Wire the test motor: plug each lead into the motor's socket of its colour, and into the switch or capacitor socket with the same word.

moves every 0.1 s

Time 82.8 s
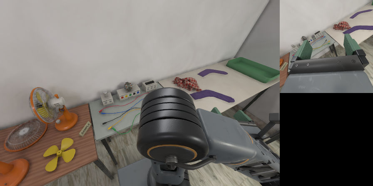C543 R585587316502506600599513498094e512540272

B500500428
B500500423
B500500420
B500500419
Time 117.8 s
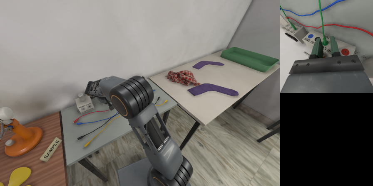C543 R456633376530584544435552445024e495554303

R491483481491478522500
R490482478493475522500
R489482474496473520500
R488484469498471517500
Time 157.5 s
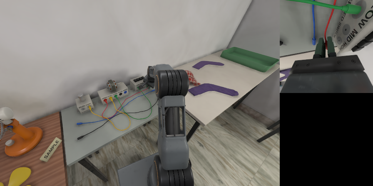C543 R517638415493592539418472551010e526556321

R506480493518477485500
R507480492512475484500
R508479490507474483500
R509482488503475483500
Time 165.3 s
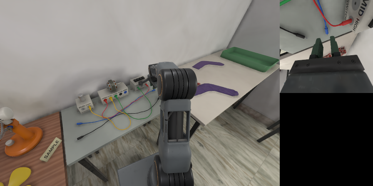C543 R526631407507594534449474582024e527550313

hold
R493499496501495500500
R485499491502489499500
R472497483503481498500
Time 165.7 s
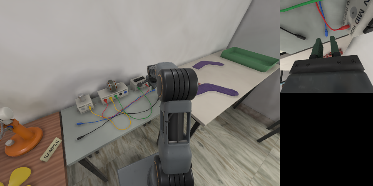C543 R521631405504593537441473576024e526549311

R461496477504474497500
R453495473505470496500
R451495471506468495500
R450496470506467494500
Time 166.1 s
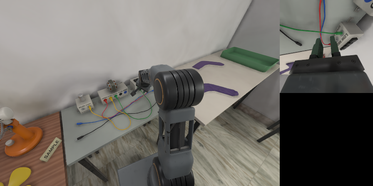C543 R502629393492590543413473541024e523544300

R450495470506467493500
R450495470506468493500
R449495469506468492500
R449496468505467492500
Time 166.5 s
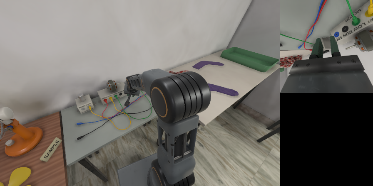C543 R481627380481587545402482494024e521541291

R449496468504467491500
R450496468504468491500
R449496468504468491500
R449495468504467492500
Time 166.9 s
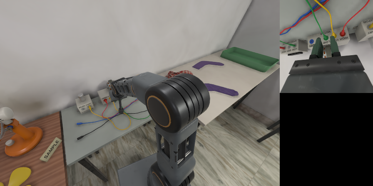C543 R461625366473587540414496449024e518540287

R449495468504467492500
R450496467504468492500
R450497467504468491500
R450500467503467491500
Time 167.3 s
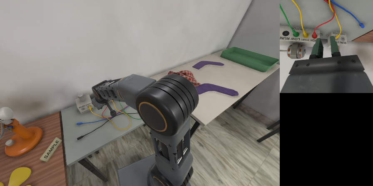C543 R440624352467589531447510416024e514541286

R450504468502467492500
R451509468502467492500
R454512469502468493500
R461513474502472495500
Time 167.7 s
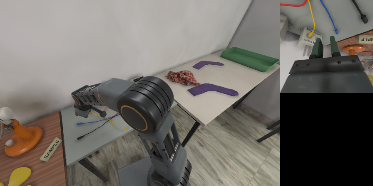C543 R421627339465592518492516402024e504544288

R470512480501478497500
R480510487500486498500
R488506492500492499500
R495502497
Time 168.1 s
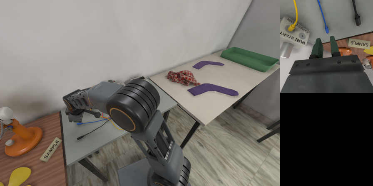C543 R413631334465593512511517402024e497547290

hold
R500500501
hold
R500500500
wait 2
R499503501499500497500
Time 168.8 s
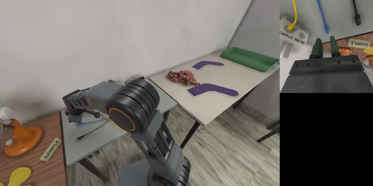C543 R413631334465593512511517402024e497547290

R497508503497500494500
R495514505495500491500
R495518505493500488500
R497521504492500487500
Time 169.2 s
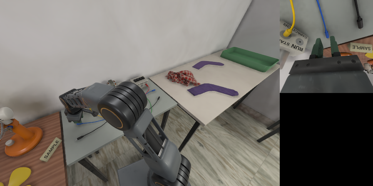C543 R411637336479598504513507401024e490552294

R499521503493500488500
R500518501495500492500
R500515500498500495500
R500513500499500498500
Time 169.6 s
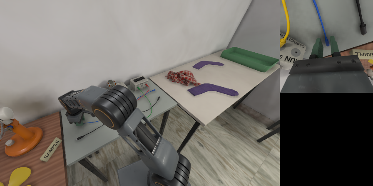C543 R411644336490599498514500401024e483559298

R500511500
R500506500
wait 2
R500500500500500500476
hold
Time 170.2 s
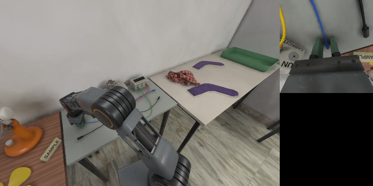C543 R411647336489599498513499401024e482560299

hold
hold
hold
hold
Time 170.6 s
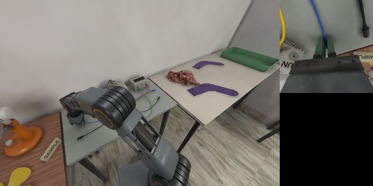C543 R411647336489599498513499401010e482560299

hold
hold
R502493501
R505485503501502501500
R507476506505506506500
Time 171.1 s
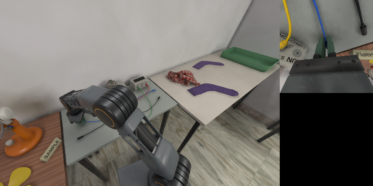C543 R412643337488599499511501401010e484558298

R510470508508510511500
R515468511510512514500
R519470514510512514500
R524476518509513512500
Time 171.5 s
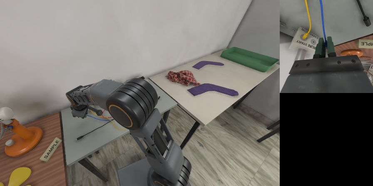C543 R419630342470594516493515401010e496549293

R529482520507513511500
R536490523506514510500
R542495526505516508500
R549499529503518506500
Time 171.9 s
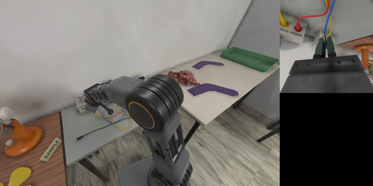C543 R434626352463588531469520407010e508543288

R554501531500520504500
R557502533498521502500
R558502533496521500500
R558502532493521498500
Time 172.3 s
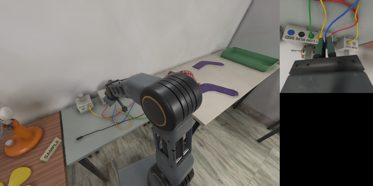C543 R458627366471588537442515420010e516541288

R557502530490520496500
R551505528487518494500
R542507526485516494500
R529511525485514495500
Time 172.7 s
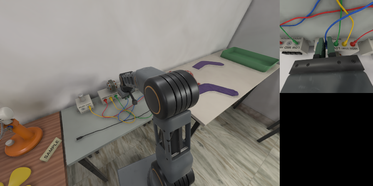C543 R477629377486596525425506435010e517543295

R518514524486512496500
R507517522487510496500
R499517519489509497500
R495514514493505498500
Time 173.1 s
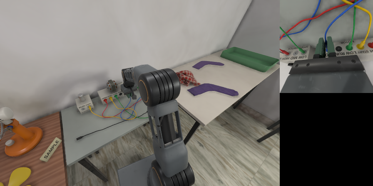C543 R480636386493599509416499445010e513550309

R496508508
R498503503
R499501501
R499500501500500500500
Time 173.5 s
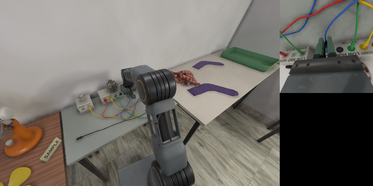C543 R479637388494599509416499446010e512552312

hold
R500500500
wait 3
R498502502
R497505505
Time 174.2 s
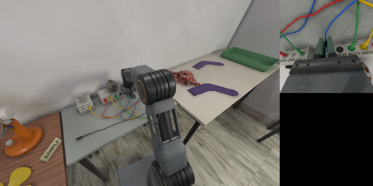C543 R478638388494599508416499446010e512552313

R496505507
R495502507
R495500507
R495500508
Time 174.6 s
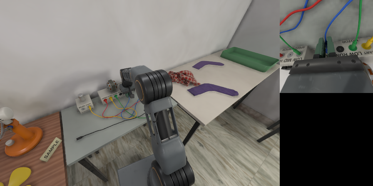C543 R477639391494599508416499446010e510555316

R495500509501500501500
R493501511502500501500
R493501512503500502500
R492501514
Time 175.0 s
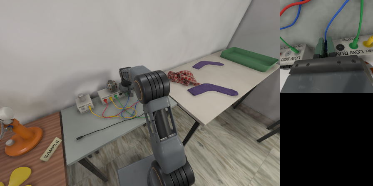C543 R475639393493599508416499445010e509556318

R491501515504500502500
R492501513
hold
hold
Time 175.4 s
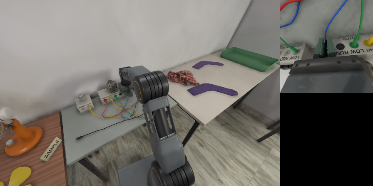C543 R474639394494599508416499445010e508557320

R494501508503500502500
R497500504502500501500
R499500501501500501500
R500500499501500500500
